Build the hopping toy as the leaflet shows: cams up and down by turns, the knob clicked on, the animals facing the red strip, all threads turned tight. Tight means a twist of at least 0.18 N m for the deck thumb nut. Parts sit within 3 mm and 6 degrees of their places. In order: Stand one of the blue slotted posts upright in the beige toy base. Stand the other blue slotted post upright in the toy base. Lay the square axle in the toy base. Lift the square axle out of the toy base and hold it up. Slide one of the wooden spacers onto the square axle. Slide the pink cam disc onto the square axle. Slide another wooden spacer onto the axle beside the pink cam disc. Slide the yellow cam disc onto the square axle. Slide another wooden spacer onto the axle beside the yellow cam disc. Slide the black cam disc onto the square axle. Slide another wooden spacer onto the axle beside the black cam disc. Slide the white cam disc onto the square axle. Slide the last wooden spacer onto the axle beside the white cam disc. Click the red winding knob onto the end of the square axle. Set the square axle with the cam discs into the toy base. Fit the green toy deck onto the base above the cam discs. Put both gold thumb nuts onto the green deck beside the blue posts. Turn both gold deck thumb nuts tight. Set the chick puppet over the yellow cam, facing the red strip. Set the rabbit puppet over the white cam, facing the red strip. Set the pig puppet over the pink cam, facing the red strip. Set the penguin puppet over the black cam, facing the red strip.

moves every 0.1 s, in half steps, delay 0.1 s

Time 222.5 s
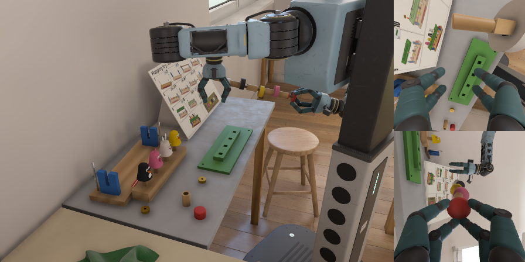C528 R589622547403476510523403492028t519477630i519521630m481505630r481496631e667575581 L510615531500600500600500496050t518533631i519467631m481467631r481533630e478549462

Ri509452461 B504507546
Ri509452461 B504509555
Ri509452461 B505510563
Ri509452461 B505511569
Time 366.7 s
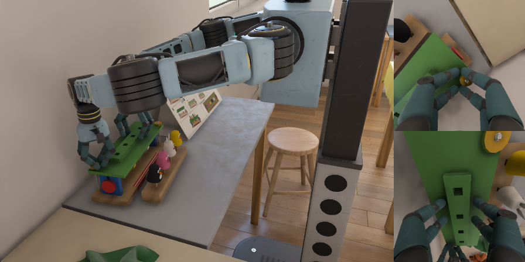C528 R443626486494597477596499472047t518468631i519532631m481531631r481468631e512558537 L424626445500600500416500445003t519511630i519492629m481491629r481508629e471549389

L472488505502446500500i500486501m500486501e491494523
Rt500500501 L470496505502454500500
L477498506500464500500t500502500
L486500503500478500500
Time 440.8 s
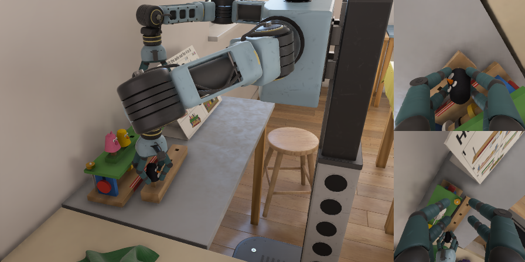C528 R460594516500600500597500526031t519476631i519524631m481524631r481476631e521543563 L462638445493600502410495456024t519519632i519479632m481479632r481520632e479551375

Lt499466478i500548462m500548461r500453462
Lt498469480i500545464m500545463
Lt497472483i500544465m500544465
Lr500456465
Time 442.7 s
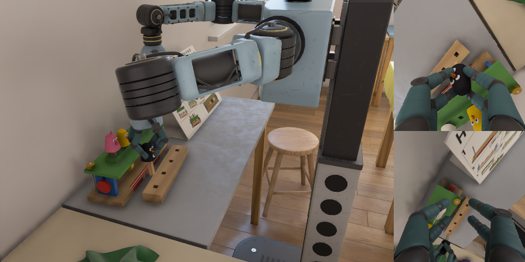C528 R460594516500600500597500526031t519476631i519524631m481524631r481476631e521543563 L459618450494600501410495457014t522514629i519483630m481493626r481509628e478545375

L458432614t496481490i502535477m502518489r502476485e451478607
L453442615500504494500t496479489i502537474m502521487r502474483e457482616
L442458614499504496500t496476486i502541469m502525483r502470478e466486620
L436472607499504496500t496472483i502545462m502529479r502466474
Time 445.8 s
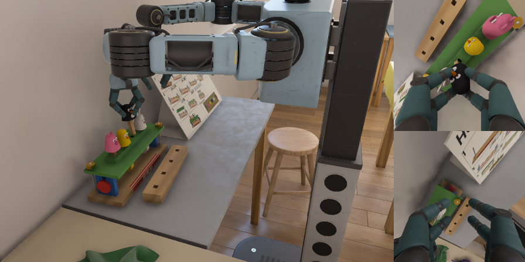C528 R460594517500600500597500526031t519476631i519524631m481524631r481476631e521543563 L440605484499600500408499460017t519516629i519483630m481492628r481507627e466541412

L506492499504482517500i504538471m505517490r505482489
L506492499505480519500i504538471m505517491r505482489
L506492499505482519500i504538471m505517491r505482489
L504494499503486514500i504538471m505517491r505482489
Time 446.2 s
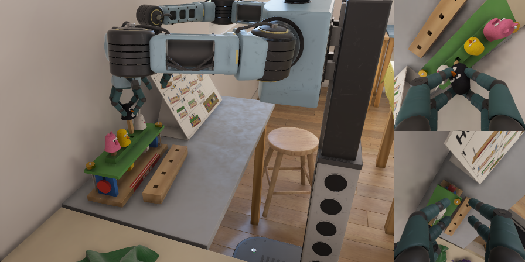C528 R460594516500600500597500526031t519476631i519524631m481524631r481476631e521543563 L440604484489599502413492451017t519516629i519483630m481492628r481507627e466540410

Li504538471m505517491r505482489
Li504538471m505517491r505482490
Li504538471m505517491r505482490
Li504538471m505517491r505482490
Li504538471m505517491r505482490
Li504538471m505517491r505482490
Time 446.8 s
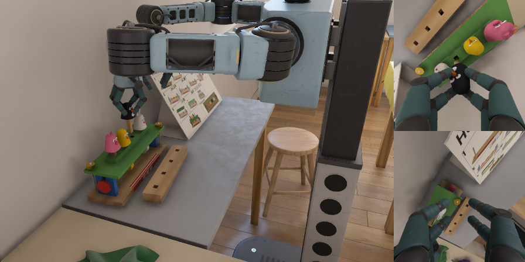C528 R460594516500600500597500526031t519476631i519524631m481524631r481476631e521543563 L440603484485599503416489446017t519516629i519483629m481492628r481507627e466539409

Li504538471m505517492r505483490
Li503539470m505517491r505483490
Li503539470m505517491r505483490
L504500499i503539470m505516491r505483490
L505502495500498502500i503539470m505516491r505483490
L508506490i503539470m505516491r505483490
L511508485502496501500i503539470m505516491r505483490
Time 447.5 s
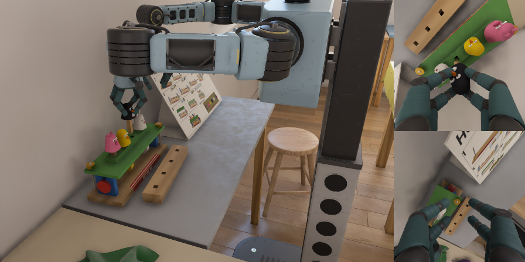C528 R460594517500600500597500526031t519476631i519524631m481524631r481476631e521543563 L440604484484599503417488446017t519516629i519483629m481492628r481507627e466539409

L509512487502496500500i503539470m505516492r505483491
L506512492i503539470m505516492r505483491
L502514500i503539470m505516492r505483491
L502514501i503539470m505516492r505483491
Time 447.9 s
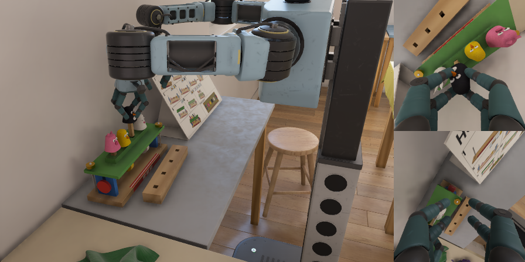C528 R460594516500600500597500526031t519476631i519524631m481524631r481476631e521543563 L441606482484599503418489444017t519516629i519483629m481492628r481507628e466540406

L502512501i503539470m505516492r505483491
L502510500i503539470m505516492r505483491
Li503539470m505516492r505483491
Li503539470m505516492r505484491
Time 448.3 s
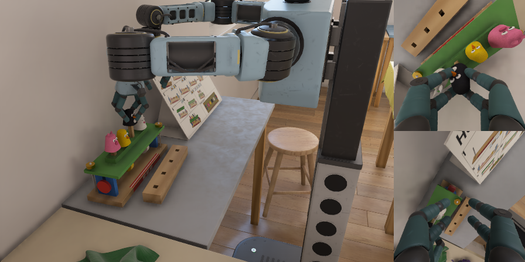C528 R460594517500600500597500526031t519476631i519524631m481524631r481476631e521543563 L441608482484599503418489444017t519516629i519483629m481492628r481507628e466541407

Li503539470m505516492r505484491
Li503539470m505516492r504484491
Li503539470m505516492r504484491
Lt498476488i503539470m505516492r504484491
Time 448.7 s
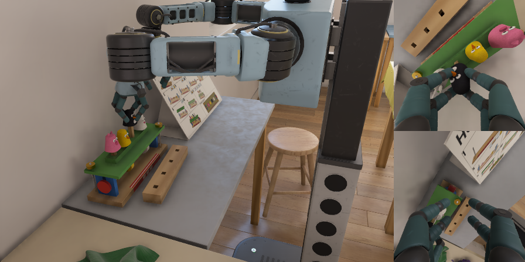C528 R460594517500600500597500526031t519476631i519524631m481524631r481476631e521543563 L441608482484599503418489444017t519516629i519483629m481492628r481507628e466541407

Li503539470m505516492r504484491
Li503539470m505516492r504484491
Li503539470m505516492r504484491
Li503539470m505516492r504484491
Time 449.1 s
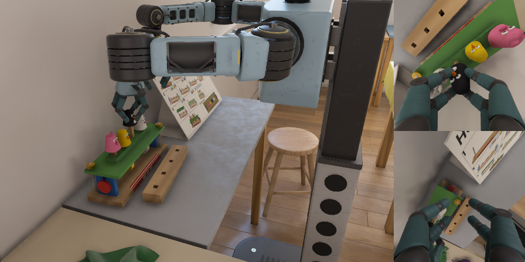C528 R460594516500600500597500526031t519476631i519524631m481524631r481476631e521543563 L441608482484599503418489444017t519516629i519483629m481492628r481507628e466541407

Li503539470m505516492r504484491
Li503539470m505516492r504484491
Li503539469m505516491r504484491
Li503539469m505516491r504484491
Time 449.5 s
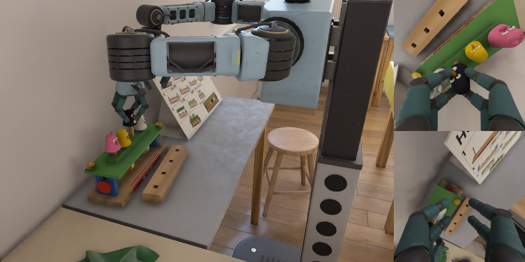C528 R460594516500600500597500526031t519476631i519524631m481524631r481476631e521543563 L441608482484599503418489444017t519516629i519483629m481492628r481507628e466541407

Li503539469m505516491r504484491
Li503538471m505516492r504484491
Li503539470m504516492r504484492
R506492507500496500500 L502502500i503539470m504516492r504484492
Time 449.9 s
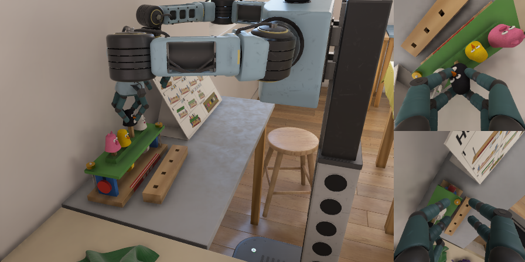C528 R460594516500600500597500526031t519476631i519524631m481524631r481476631e521543563 L441608482484599503418489444017t519516629i519483629m481492628r481507628e466541407

R517476525500490500500e513482517 L502506500502500501500t499476487i503539470m504516492r504484491
R525462541500484500500e522478530 L501512498502502501500i503539469m504516491r504484491
R532452552500480500500 L503518497504502501500i503538470m504516492r504484491
R528458547500482500500 L503522497504504499500i503538470m504516491r504484491
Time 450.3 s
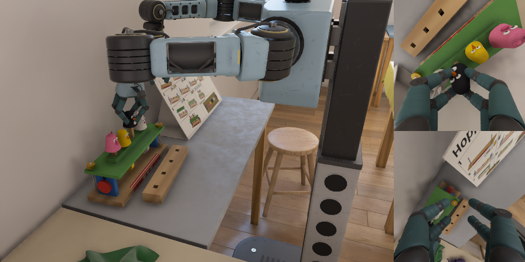C528 R463590521500600500595500532031t519476631i519524631m481524631r481476631e523541566 L441610482484599504417489445017t519516629i519483629m481492628r481507628e466541406

R518472531500488500500 L501524498504504499500i503539470m504515492r504485492
L501522498i503539470m505515492r504485492
L501518498502502500500i502539470m505515492r504485492
L501512498502502500500t499485494i502527485m503510496r503490496
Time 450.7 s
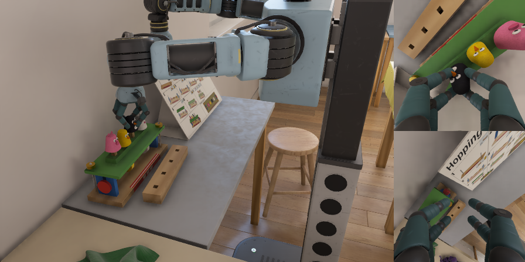C528 R465586526500600500592500539031t519476631i519524631m481524631r481476631e527539571 L441614482485599507416491446017t519516629i519483629m481492628r481507628e466543405

Lt500497499i500505498m500502499r500498499
L502502500t500502500i500498500m500498500r500502500
Lt500503500i500497500m500497500r500503500
hold
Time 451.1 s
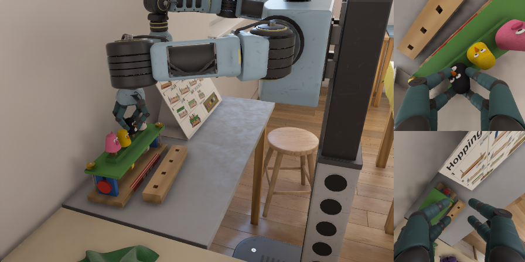C528 R465585526500600500592500539031t519476631i519524631m481524631r481476631e527539571 L441615482485599508416491447021t519518629i519480629m481491628r481508628e467544405

hold
hold
Lt499499500i500501500
hold
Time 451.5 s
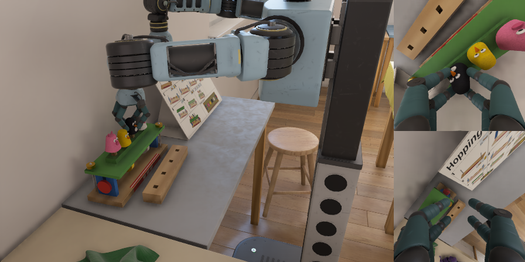C528 R465586526500600500592500539031t519476631i519524631m481524631r481476631e527539571 L441615482485599507416491447024t519520629i519479629m481489628r481511628e467544405

hold
hold
hold
L502498500t500510501i500491501m500484502r500517502
L504492499t500522501i500479501m500470501r500531501
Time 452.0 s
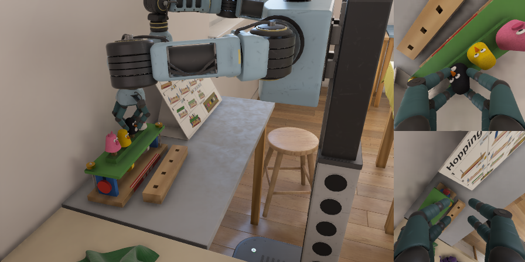C528 R465586526500600500592500539031t519476631i519524631m481524631r481476631e527539571 L441615482485599507416491447024t519520629i519479629m481489629r481511628e467544405

L505480497t500520501i500480501m500473501r500528501
L507462496t500509501i500490501m500485501r500515501
L513448495m500493501r500504501
L519440487500498500500t500498500i500501500
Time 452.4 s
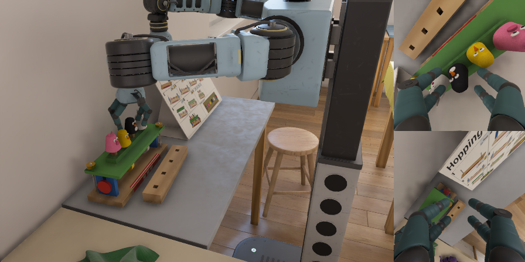C528 R465586526500600500592500539031t519476631i519524631m481524631r481476631e527539571 L442612481485599508416491447062t518540631i519461631m481464630r481538630e467543404

L530450472502494500500t500499500
L547482443504484499500m500501500
L564516418506476499500m500501500
L573542403506470499500
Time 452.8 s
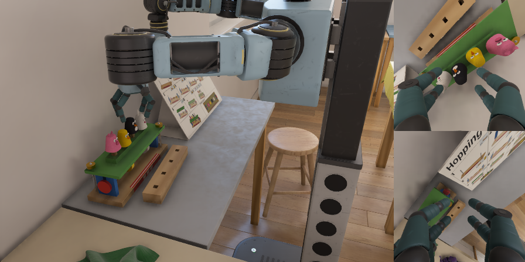C528 R465586526500600500592500539031t519476631i519524631m481524631r481476631e527539571 L446604477485598508418492443060t518538631i519462631m481461631r481538631e468540397

L575560403508468498500
L568578411508466498500e541528417
L552590421508468498500
L524598430507468496500
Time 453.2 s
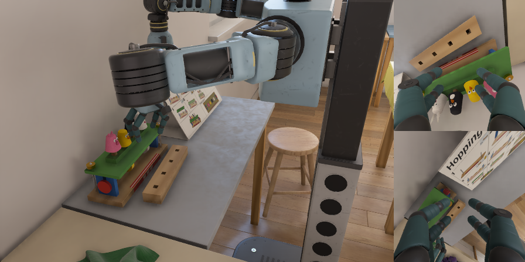C528 R465585526500600500592500539031t519476631i519524631m481524631r481476631e527539571 L458614460483598510430495429060t518538631i519462631m481462631r481538631e475544381

L499594440505472497500
L482574455503478497500
L482548469502486500500
L488522484
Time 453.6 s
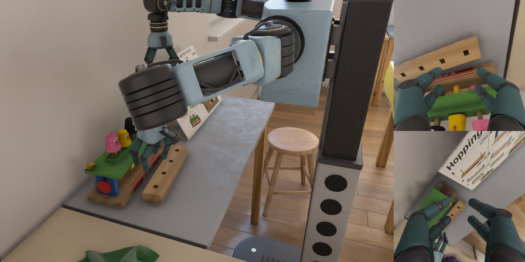C528 R465586526500600500592500539031t519476631i519524631m481524631r481476631e527539571 L460630450483598511443499418060t518538631i519462631m481462631r481538631e480549373

hold
hold
hold
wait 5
L501482489502512500500t500498500i500503500m500503500r500497500
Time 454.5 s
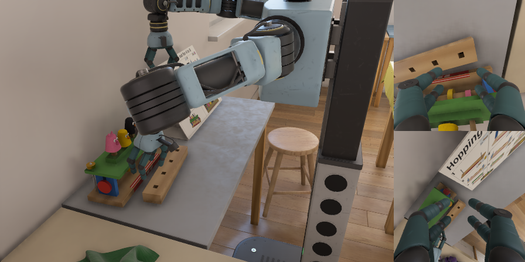C528 R465586526500600500592500539031t519476631i519524631m481524631r481476631e527539571 L458633448482598511446500416060t518538631i519462631m481462631r481538631e481550372

L496464474503526497500t500489499i500517498m500517498r500484498
L475444449505550497500t500494499i500509499m500509499r500491499
L449436428507570496500t500501500i500499500m500499500r500501500
L419450415510584498500t500504501i500493501
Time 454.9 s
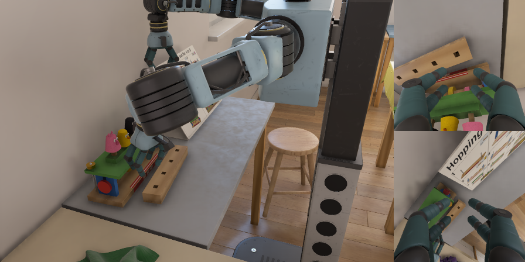C528 R465586526500600500592500539031t519476631i519524631m481524631r481476631e527539571 L457628444486598515435502424043t518531630i519472630m481472630r481528630e486548367

L396474413512590499500
L383508422515592502500
L382538435518590506500
R502500501 L398572456521588509500m500499500e444524555
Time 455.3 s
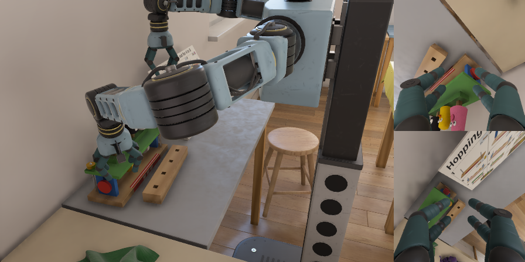C528 R465585526500600500592500539031t519476631i519524631m481524631r481476631e527539571 L441622429498596526406507467053t518535631i519466631m481466631r481534631e492546361

L418594477521584511500e434540574
L447594493519570512500e446548571
L472576503515550511500e459542560
L491546506508528508500e482528534
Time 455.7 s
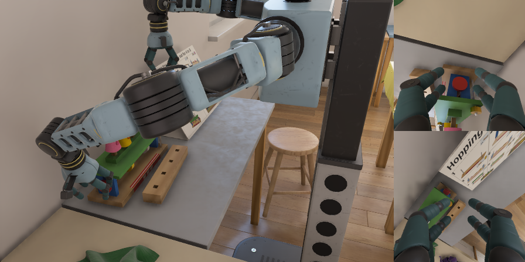C528 R465586526500600500592500539031t519476631i519524631m481524631r481476631e527539571 L425636423510592537402504518053t518535631i519465631m481465631r481534631e481552372

hold
hold
hold
L502500501
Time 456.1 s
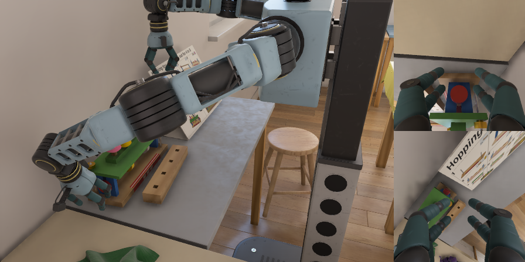C528 R465586526500600500592500539031t519476631i519524631m481524631r481476631e527539571 L423642424512591539404500530053t518535631i519465631m481465631r481534631e479555376

hold
hold
hold
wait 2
L507498511500502500500
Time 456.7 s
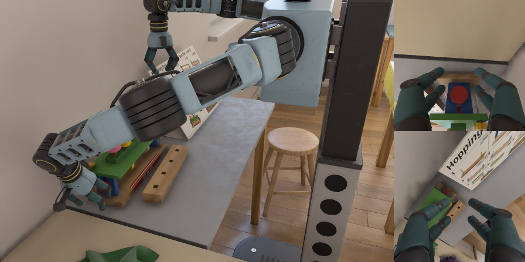C528 R465586526500600500592500539031t519476631i519524631m481524631r481476631e527539571 L423642424512591539404500529053t518535631i519465631m481465631r481534631e479555376

L509500520
L512502530
L513502536
L515502535
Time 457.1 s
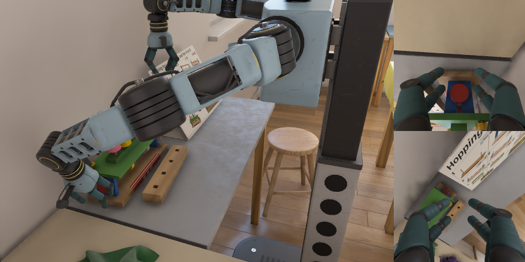C528 R465586526500600500592500539031t519476631i519524631m481524631r481476631e527539571 L424643427512591539405500530053t518535631i519465631m481465631r481534631e479555376

L514502532t500495500i500505500m500505500r500495500
hold
Lt500495500i500505500m500505500r500495500
L505498503t500495500i500505500m500505500r500495500
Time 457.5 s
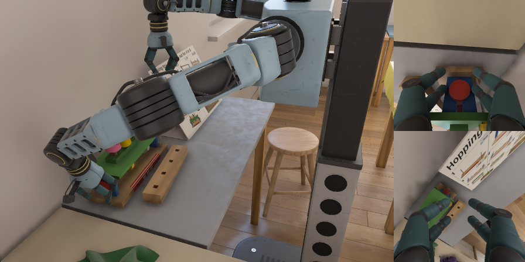C528 R465586526500600500592500539031t519476631i519524631m481524631r481476631e527539571 L426643432512591539405500530046t518531631i519469631m481469631r481531631e478556378

Lt500495500i500505500m500505500r500495500
Lt500498499i500503499m500503499r500497499
L502498501t500496498i500507498m500507498r500493498
Lt500495499i500509498m500509498r500490498
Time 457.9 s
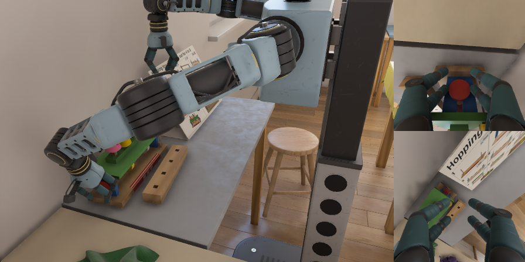C528 R465586526500600500592500539031t519476631i519524631m481524631r481476631e527539571 L426643432512591539405500530036t518526631i519474631m481473631r481528631e478556377

Lt500496499r500490498
Lt500496499i500506499m500510498r500489498
Lt500503501i500495501m500501500r500498500
Li500494502m500502501
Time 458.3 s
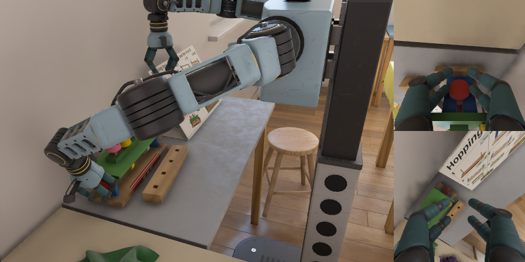C528 R465586526500600500592500539031t519476631i519524631m481524631r481476631e527539571 L426644432512591539405500530023t519521629i519482629m481474631r481527631e478556378

Lr500497501
L502498501500500502500i500497501r500496500
L502498501501500504500m500504500r500495500
L504498501502500510500
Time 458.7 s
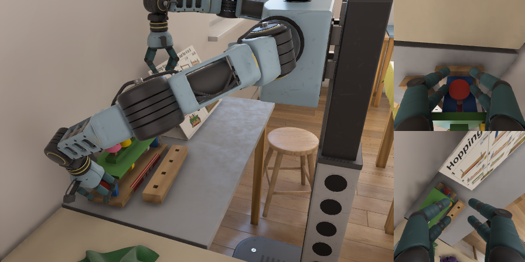C528 R465586526500600500592500539031t519476631i519524631m481524631r481476631e527539571 L426643432512591539405499530033t518525631i519476631m481473632r481528632e478556377

L504498499503500514500r500495499
L504500499504500516500m500505499r500494499
L504500501506500515500
L504500501506500515500
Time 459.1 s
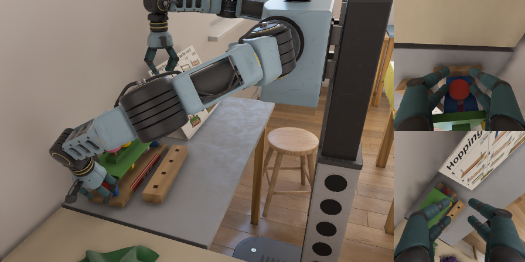C528 R465586526500600500592500539031t519476631i519524631m481524631r481476631e527539571 L426643432505591541405491530033t519525631i519475631m481473632r481527632e480555375

L502498501504500516500m500506498r500493498
L502498501503500514500
L502498501502500510500r500492498
hold
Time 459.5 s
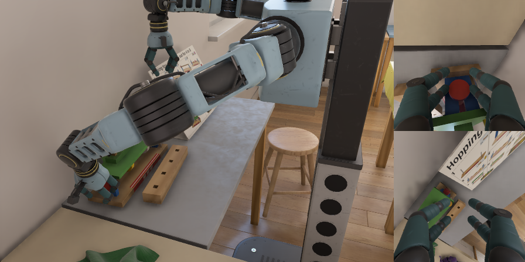C528 R465586526500600500592500539031t519476631i519524631m481524631r481476631e527539571 L426643432497590543406483530033t518525631i519475631m481473631r481527631e482555372

Lm500507498r500492498
hold
Lt500507500i500493500m500501499r500498498
Lt500510500i500490500m500496499r500503499
